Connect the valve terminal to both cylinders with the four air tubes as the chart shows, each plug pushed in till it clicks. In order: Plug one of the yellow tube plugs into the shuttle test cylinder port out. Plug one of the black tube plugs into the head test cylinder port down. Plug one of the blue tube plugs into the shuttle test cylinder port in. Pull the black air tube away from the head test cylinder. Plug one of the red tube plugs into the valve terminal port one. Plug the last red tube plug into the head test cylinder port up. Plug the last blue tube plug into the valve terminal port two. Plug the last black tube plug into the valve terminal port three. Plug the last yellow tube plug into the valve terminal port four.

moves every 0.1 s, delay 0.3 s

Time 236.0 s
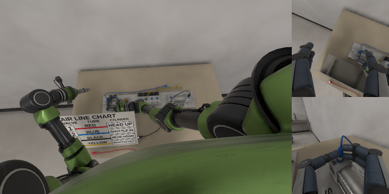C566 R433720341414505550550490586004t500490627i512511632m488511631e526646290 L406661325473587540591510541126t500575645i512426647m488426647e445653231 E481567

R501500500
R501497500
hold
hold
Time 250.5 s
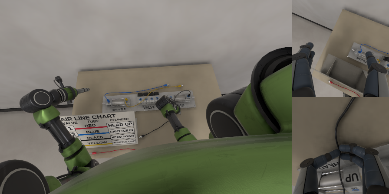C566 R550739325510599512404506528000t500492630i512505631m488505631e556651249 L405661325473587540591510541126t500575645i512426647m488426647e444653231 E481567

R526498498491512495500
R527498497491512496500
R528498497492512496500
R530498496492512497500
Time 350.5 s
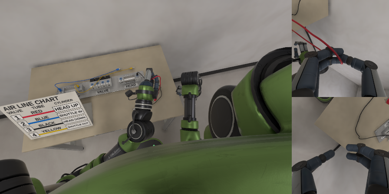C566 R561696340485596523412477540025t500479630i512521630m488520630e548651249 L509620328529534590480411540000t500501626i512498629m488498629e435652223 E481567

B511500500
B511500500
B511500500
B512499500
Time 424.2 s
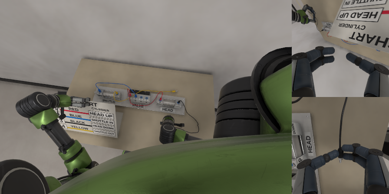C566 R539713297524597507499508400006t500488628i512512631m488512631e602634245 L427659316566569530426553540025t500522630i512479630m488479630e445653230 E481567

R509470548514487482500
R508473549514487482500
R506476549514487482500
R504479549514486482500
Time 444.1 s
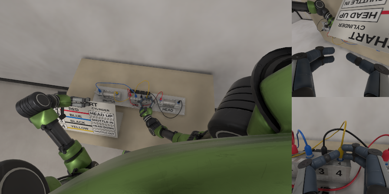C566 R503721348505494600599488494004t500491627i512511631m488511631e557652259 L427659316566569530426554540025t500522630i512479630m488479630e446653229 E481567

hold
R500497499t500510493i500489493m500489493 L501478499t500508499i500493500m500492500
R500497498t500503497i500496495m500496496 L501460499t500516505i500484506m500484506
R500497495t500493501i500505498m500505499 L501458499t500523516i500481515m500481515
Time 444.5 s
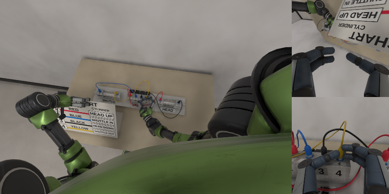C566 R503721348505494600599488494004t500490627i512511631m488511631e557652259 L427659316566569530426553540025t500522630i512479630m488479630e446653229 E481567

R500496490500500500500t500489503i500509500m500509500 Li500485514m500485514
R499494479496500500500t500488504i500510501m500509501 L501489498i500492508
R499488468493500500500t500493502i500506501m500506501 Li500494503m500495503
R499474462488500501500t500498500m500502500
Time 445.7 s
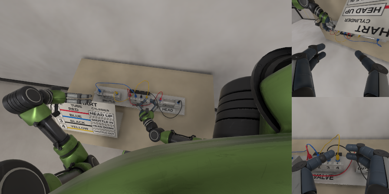C566 R507698335512516598599497489024t500479629i512520631m488520631e586644250 L427648316566569530426553540074t500546646i512454646m488455646e441653235 E481567

R547464510495517515500t500496500i500504500m500504500
R548467508495518514500t500493500i500507500m500508500
R547469507495518514500t500496500i500504500m500504500
R548471506495518514500t500490504i500510504m500510504
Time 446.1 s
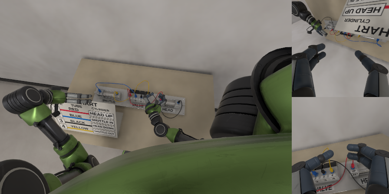C566 R521685339525526593595512471032t500475629i512524631m488524631e591639239 L427648316566569530426553540074t500546646i512454646m488455646e441653235 E481567

R547472505496518515500t500497500i500504500m500503500
R548472504496518515500t500490509i500510509m500510509
R548474502497518515500t500494506i500506506m500506506
R545476501498517514500t500488513i500508511m500508511
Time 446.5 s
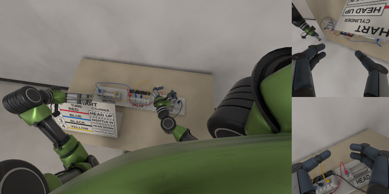C566 R534677341536535587587522455046t500468631i512531633m488531633e589636230 L427648316566569530426553540074t500546646i512454646m488455646e441653235 E481567

R541480500500515513500
R534484500501512510500i500504506m500504506
R527488499501509508500t500498502i500504503m500504503
R517492499501506505500
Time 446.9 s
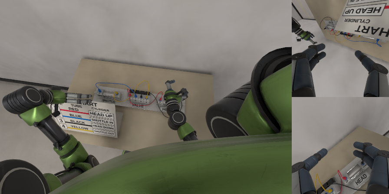C566 R549669342545545577572533439066t500457642i512541642m488540642e580633216 L427648316566569530426553540074t500546646i512454646m488455646e441653236 E481567

Rm500502501
R504498500
hold
hold
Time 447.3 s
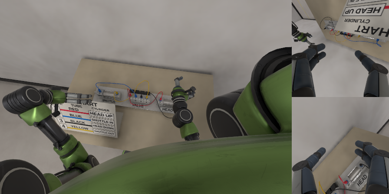C566 R558666342548548573562540433075t500453645i512545646m488545646e569631209 L427648316566569530426553540074t500546646i512454646m488455646e441653236 E481567

hold
hold
hold
hold
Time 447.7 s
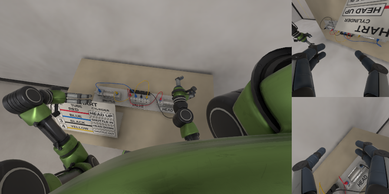C566 R558666342549548573562540432075t500453645i512545646m488545647e568631209 L427648316566569530426553540074t500546646i512454646m488455646e441653236 E481567

hold
hold
hold
hold
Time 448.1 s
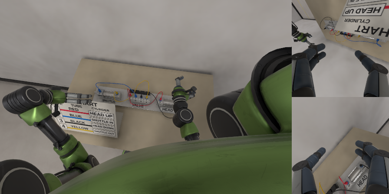C566 R558666342549548573562540432075t500453645i512545646m488545647e568631209 L427648316566569530426553540074t500546646i512454646m488455646e441653236 E481567

hold
hold
hold
hold
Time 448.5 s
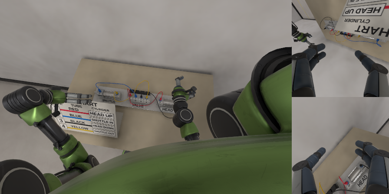C566 R558666342549548573562540432075t500453645i512545646m488545647e568631209 L427648316566569530426553540074t500546646i512454646m488455646e441653236 E481567

done
